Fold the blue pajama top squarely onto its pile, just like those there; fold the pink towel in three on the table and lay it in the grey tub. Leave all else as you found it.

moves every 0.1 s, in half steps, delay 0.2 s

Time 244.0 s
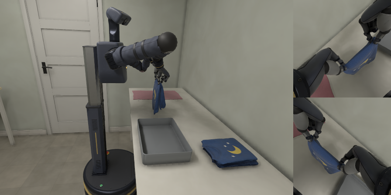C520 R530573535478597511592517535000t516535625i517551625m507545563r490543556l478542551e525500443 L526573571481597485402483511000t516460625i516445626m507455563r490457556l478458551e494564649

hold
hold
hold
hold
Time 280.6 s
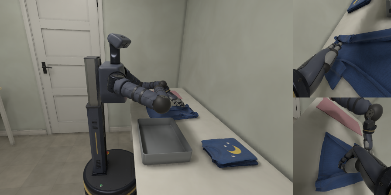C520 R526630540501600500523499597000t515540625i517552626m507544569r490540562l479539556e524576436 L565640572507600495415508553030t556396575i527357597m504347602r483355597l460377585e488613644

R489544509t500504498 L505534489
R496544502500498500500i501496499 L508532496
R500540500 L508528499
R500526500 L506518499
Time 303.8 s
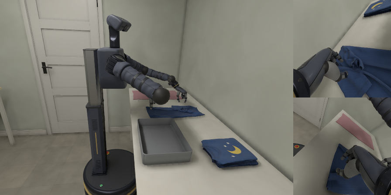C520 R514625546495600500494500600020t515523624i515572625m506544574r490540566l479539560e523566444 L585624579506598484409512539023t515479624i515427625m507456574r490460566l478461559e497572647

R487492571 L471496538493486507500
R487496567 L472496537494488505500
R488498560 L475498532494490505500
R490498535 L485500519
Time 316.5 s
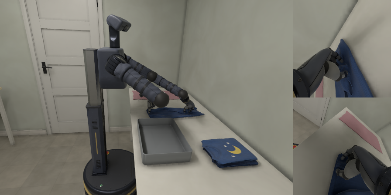C520 R512641556495600499491500600023t515521624i515573625m506544574r490540566l479539559e524576455 L593638551488591539404500470019t515477624i515430625m506457574r490459566l478461559e517571577

R500468500 L500448493497504500500
R500462500 L498452496493510500500
R500464500501502498500 L495460504490516498500e515488569
R501466498 L491464509487520498500e513488580
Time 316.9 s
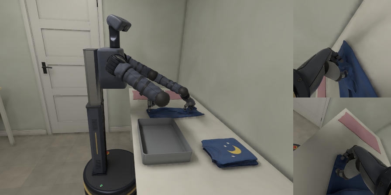C520 R512636556495600500491500600023t515521624i515572625m506544574r490540566l479539559e525573454 L593629550489592538404500472019t515477624i515430625m506457574r490459566l478461559e519568583

R503468492500504500500e505480489 L490466515486524500500
R505468486500506500500e503478485 L485466519483526500500
R509470480500506497500 L482468526481526499500
R513470475500506497500 L479470534481526499500
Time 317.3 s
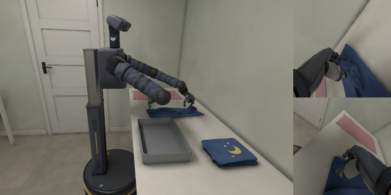C520 R512629555496600500493500600023t515521624i515572625m506544574r490540566l479539559e526569452 L592622551496595530401499488018t515477624i515430625m506457574r490459566l478461559e520566601

R515472469500506497500 L477474540483528500500
R517474461500506497500 L475478546483528500500
R520478458500506497500 L471482553483526500500
R521480456501506498500 L468486556484524499500
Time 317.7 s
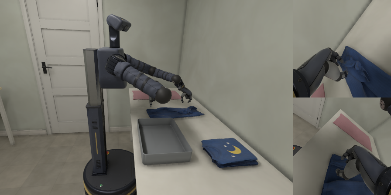C520 R515622549498600500498500600023t515521624i515572625m506544574r490540566l479539559e524565444 L587616558501598518400500509018t515477624i515430625m506457574r490459566l478461559e515567622

R522484454501506498500 L469488559484522499500
R522488454498506499500 L470492560486522500500
R521492456498504499500 L472496558487520501500e452486572
R519494459500504500500 L472498554488518499500
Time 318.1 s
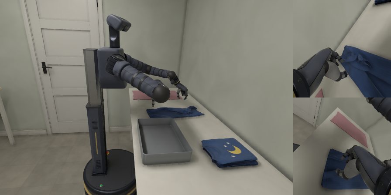C520 R520618539499600501503499600023t515521624i515572625m506544574r490540566l479539559e520560434 L581613570505600506403503526018t515477624i515430625m506457574r490459566l478461559e505567641

R514498473 L482498536493510500500
R505500489
R501500498
L503502500499500502500
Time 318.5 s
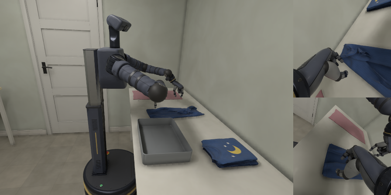C520 R523617532500600501505499600023t515521624i515572625m506544574r490540566l479539559e516557429 L576612579505600499407506535018t515477624i515430625m506457574r490459566l478461559e498565650

hold
L499500502
hold
hold
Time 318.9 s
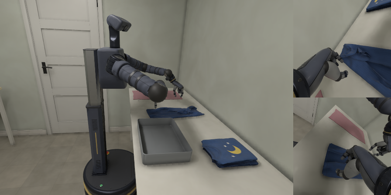C520 R523618532500600501505499600023t515521624i515572625m506544574r490540566l479539559e516557429 L577612579505600498407505536018t515477624i515430625m506457574r490459566l478461559e498565650

R522498496500504500500t500504500i500497500 L511500498497498500500t500508500i500493500
R543496494502508501500 L521500498494494501500t500513500i500487500
R557494491503512502500t500504500 L528502498493492500500t500512500
R562494492505514503500t500503500i500497500e502486497 L529504496492492501500
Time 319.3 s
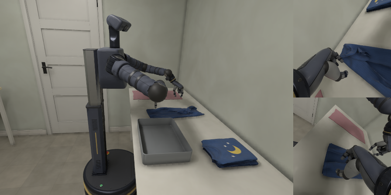C520 R526617532500600501507499600020t515522624i516571625m506544574r490540566l479539559e516557429 L578612579504600497406505534024t515480624i515426625m506457574r490459566l478461559e499565649

R565494491505514503500t499503500 L531506497492492501500
R569494492505514503500t499503500i499497500 L533506498492492501500
R572496494504516505500t500503500i500497500 L531508497491490503500
R574496496504516505500t500503500i499497500 L531510497489490502500
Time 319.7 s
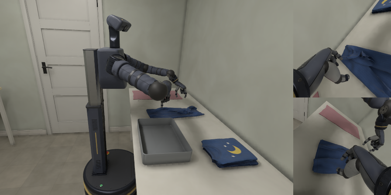C520 R539616530497600504517496599015t515526624i516568625m506544574r490540566l479539559e517555429 L584613578504600491404506528038t515490624i515417625m506457574r490459566l478461559e502567645

R576496499505516503500t500503500i500496500 L531512497489490502500
R575498501505518503500t500503500 L531514497489488502500
R574498505505518503500t500503500i500496500 L529516496489488502500
R575498508505518503500t500503500i500496500e521502529 L527518497489488502500
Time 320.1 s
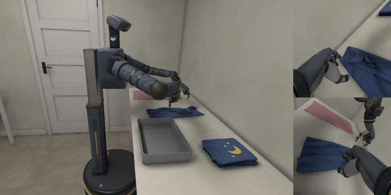C520 R555615529494600508529494596009t515530624i515564625m506544574r490540566l479539559e519555432 L591616577502599483402506521038t515490624i515417625m506457574r490459566l478461559e504569641

R576500514505518503500t500503500i500496500e523500533 L526520498489488502500
R573500517505520503500t500503500i501496500 L523522499489488502500
R572502523505518503500t500503500i501496500 L521524498487490501500
R571504528505518503500t500504500i501496500 L519524497489488502500
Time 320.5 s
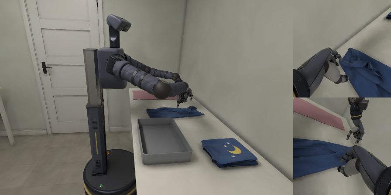C520 R571615532492599512541492591003t515534624i516560625m506544574r490540566l479539559e524556439 L597620576502597475401505511038t515490624i515417625m506457574r490459566l478461559e506571637

R570514532506516502500i500496500 L515526496489488502500
R572524533508516503500t500504500i500496500 L512526496489488502500
R572534533506516502500t500504500i500496500 L508526499489488502500
R570538532506516502500t500504500i501496500 L507526497489490502500
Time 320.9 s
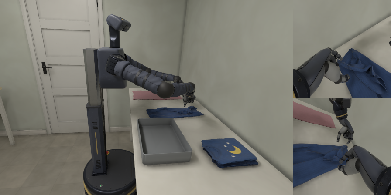C520 R587617538491598518553489584000t515538624i516555625m506544574r490540566l479539559e529560451 L601625575503594467400504503038t515490624i515417625m506457574r490459566l478461559e506575633

R564542530506514502500t500504500 L506526499492492501500
R557544527506514502500t500507498i501492497m500500499r500500499 L504526498492494501500
R546546522504514501500t502518493i503481492m500500497r500500497l500501498 L501530496
R535546517504512501500t501511496i502488496l501500497 L501532496
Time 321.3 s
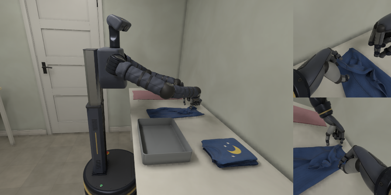C520 R601625545490597524562487578000t515540625i517553626m506544574r490540566l479539559e532567467 L602630574504592461400502496038t515490624i515417625m506457574r490459566l478461559e506578630

R525546513503508500500t501504499i501495499m500500497r500500497l501501497 L501532496e502506490
R519548511i501496499m500500497r500500497l501500498 L500534497
R513548509t500504499m500500497r500500497l500500498 L500532497
R507546507t500504498i500498499r500501498l500500499 L498528499
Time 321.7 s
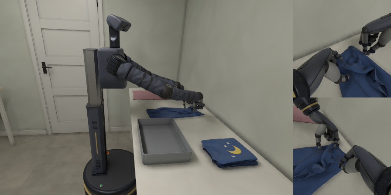C520 R608635548491596527567486573000t515540625i517551626m506544571r490540563l479540556e532572481 L602638573504591459400502495038t515490624i515417625m506457574r490459566l478461559e506580628

R505530503t500505498i500496498r500501500 L499518502
R502510501t501516494i502485494
Rt503528488i505475487m500500499r500501499
Rt504533484i506470483m500500497r500501498l500501498
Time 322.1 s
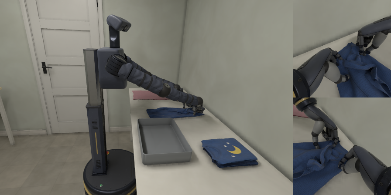C520 R610642550491596527567486573000t515540624i517550625m506544568r490541561l479540555e531572491 L602642573504591459400502495038t515490624i515417625m506457574r490459566l478461559e506581626

Rt504533484r500500497 L501502498
Rm500500497r500501497l500501498
Rm500501498l500501498
Rm500501498r499501498
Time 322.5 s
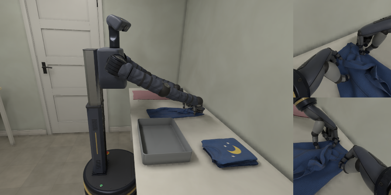C520 R610642550492596527567486573000t513542624i517549625m506544566r490541559l479541553e531573491 L602642573504591459400502495038t515490624i515417625m506457574r490459566l478461559e506581626

Rr499501498
Lt499501500
Rm500500499l500500499
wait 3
Lt499501501
hold
hold
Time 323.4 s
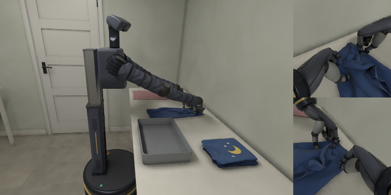C520 R610642550492596527567486573000t513543624i517549625m506545563r490543556l478542551e531573491 L602642573504591459400502495038t515490625i515417625m506457574r490459566l478461559e506581626

hold
Lt500500499i500503500
Lt500495499i500508500m500500498r500500498l501500499
Lt501489499i501513499m500500497r500500497l501500497
Lm500500497
Lt500491499i501508499m500500497r500500497l501500497
Li500504500m500500497r500500497
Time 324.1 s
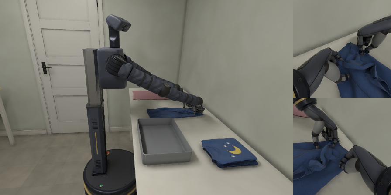C520 R610642550492596527567486573000t512543624i517549625m506545563r490543556l478542551e531573491 L602642573504591459400502495027t516484624i516427625m506457572r490459564l479461558e506581626

Lt499498500i499501500m500500497l500500498
Lm500500497r500499498l500499499
Lm500500499r500499499
Lm500500502r500499501l500499501
Li500500501m500500503r500500502l500500502
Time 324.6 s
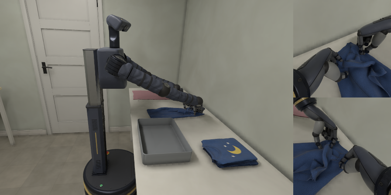C520 R610642550492596527567486573000t512543624i517549625m506545563r490543556l478542551e531573491 L602642573504591459400502495020t516479624i515431624m506456567r490459560l479460555e506581626

Lt499500500m500500503r500501502
Lm500500503r500501502l500501502
hold
Lt499499500r500500502
Lm500500501l501500501
